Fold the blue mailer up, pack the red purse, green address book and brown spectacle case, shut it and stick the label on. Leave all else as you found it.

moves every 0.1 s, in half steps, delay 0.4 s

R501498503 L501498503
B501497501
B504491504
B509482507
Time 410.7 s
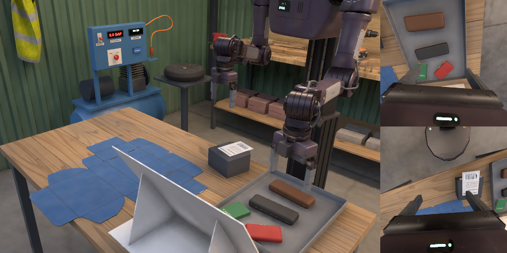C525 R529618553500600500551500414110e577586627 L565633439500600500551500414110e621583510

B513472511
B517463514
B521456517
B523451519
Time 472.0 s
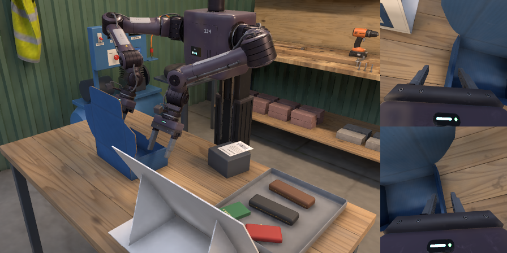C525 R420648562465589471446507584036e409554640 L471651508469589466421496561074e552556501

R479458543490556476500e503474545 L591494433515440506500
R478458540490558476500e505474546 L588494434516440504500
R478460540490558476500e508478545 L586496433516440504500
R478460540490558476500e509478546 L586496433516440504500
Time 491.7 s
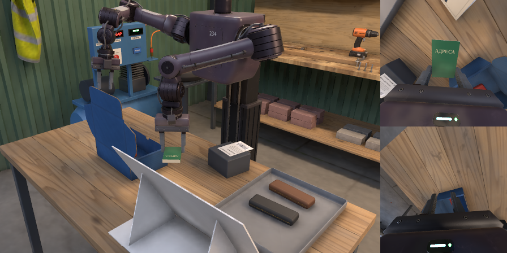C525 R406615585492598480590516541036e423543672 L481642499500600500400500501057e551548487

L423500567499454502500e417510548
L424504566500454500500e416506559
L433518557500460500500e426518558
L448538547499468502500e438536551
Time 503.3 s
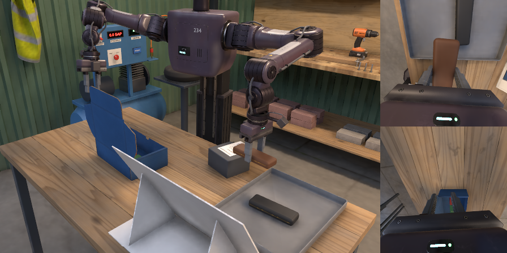C525 R396615575498598478574516566036e386543663 L547642487500600500425500434051e599556537

L405498546e429482471
L407498545e427480474
L407498545e424488477
L407500545e420496480
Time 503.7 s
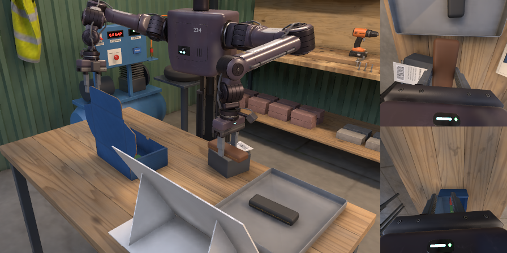C525 R396615575498598478574516566036e386543663 L526642496500600500425500434051e590552532

L407500545
L408500544
L407500545e402486497
L406498544e401484503
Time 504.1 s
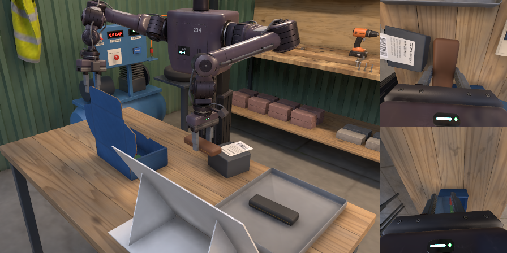C525 R396615575498598478574516566036e386543663 L505643506500600500425500434051e574549526

L408496544e405498508
L410500545e409504512
L408500544
L408498544
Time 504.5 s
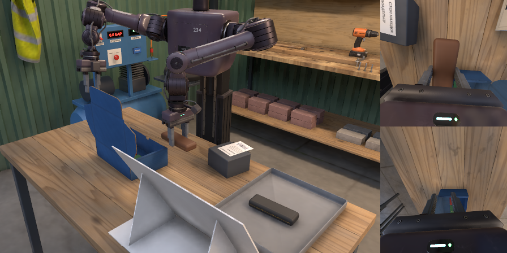C525 R396615575498598478574516566036e386543663 L484643516500600500425500434051e555548524

L410500545
L408500544
L408502544
L416510541
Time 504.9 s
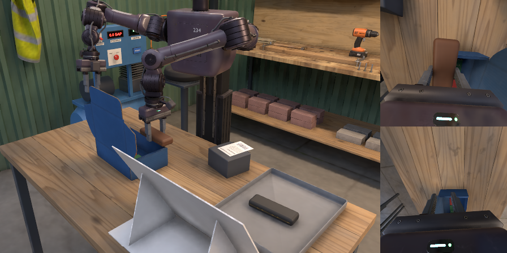C525 R396615575498598478574516566036e386543663 L463643525500600500425500434051e535547527

L444538529
L475566514
L494580503
L503578499
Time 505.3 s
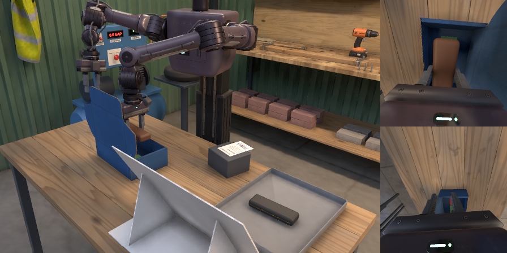C525 R396615575498598478574516566036e386543663 L442644535500600500425500434051e515551535

L504558500
L504532502
L504512502
L504502502
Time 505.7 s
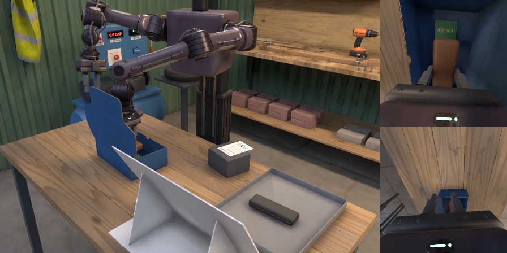C525 R396615575498598478574516566036e386543663 L436659538500600500425500434051e505560541

hold
L504498500
hold
hold
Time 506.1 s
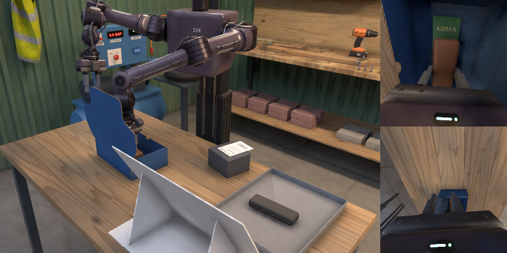C525 R396615575498598478574516566036e386543663 L436666538500600500425500434051e504565542

L506498501
hold
hold
hold
L504498500500500500514
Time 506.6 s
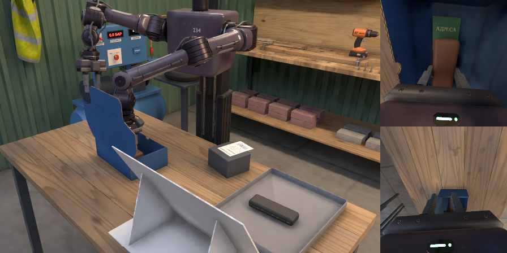C525 R396615575498598478574516566036e386543663 L436666538500600500425500434051e504566542

hold
hold
hold
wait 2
L502476501
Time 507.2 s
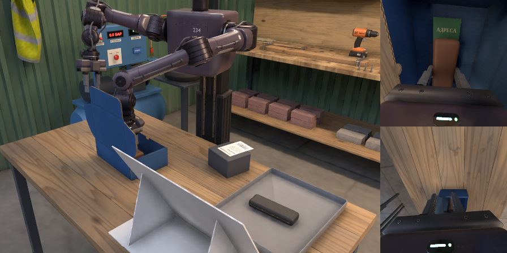C525 R396615575498598478574516566036e386543663 L436666538500600500425500434051e504565542

L502434501
L510404499500504500500
L522400494500512500500e521436486
L536410483497524501500e534424484
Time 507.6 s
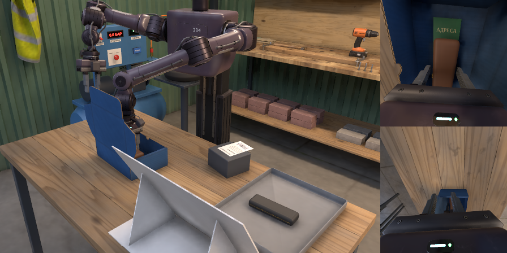C525 R396615575498598478574516566036e386543663 L437666538500600500425500434065e504565542

L556424471496540500500e549422481
L571434466496550500500
L575436463496554500500
L575438463496554498500
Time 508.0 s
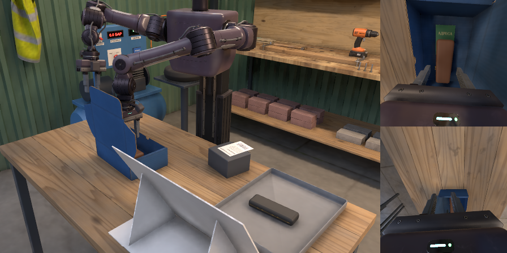C525 R396615575498598478574516566036e386543663 L438648537500600500422500437065e509554539

L573438462495554497500
L573438462494556499500
L574438465496556500500e576450502
L575438463496554500500
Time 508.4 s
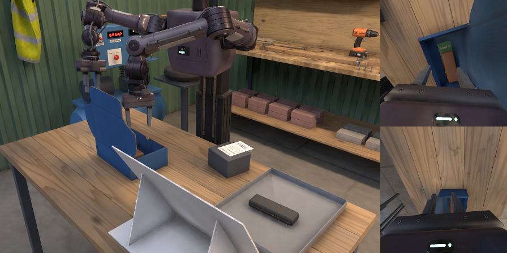C525 R396615575498598478574516566036e386543663 L452633530499600496405497469065e523539533

L573436462496554500500
L555452473496542500500
L527478487498520499500
hold
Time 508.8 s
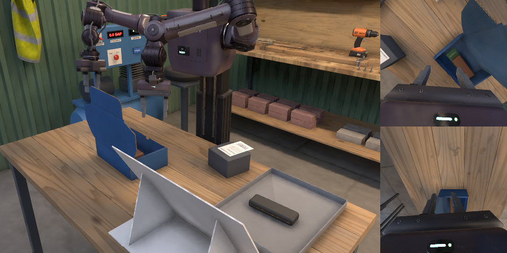C525 R396615575498598478574516566036e386543663 L467619521497600493401498511065e541527532

hold
L501500503
hold
hold
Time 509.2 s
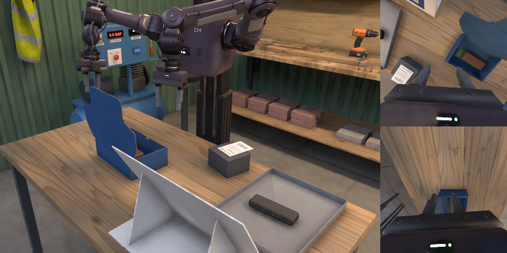C525 R396615575498598478574516566036e386543663 L479609515494599491408498539065e554521534

hold
L504500502
hold
hold
